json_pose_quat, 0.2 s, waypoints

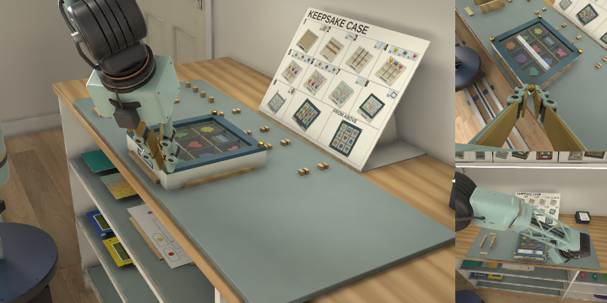R -235 -830 87, 50 5 -86, 9 -100 -1, 13. Base. Camera -1074 -1293 546, 84 33 -43, 37 -93 0
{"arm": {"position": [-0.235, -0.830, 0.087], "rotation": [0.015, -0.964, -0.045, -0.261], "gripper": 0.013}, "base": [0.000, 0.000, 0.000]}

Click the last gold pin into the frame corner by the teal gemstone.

{"arm": {"position": [-0.235, -0.830, 0.081], "rotation": [0.017, -0.965, -0.044, -0.257], "gripper": 0.008}}
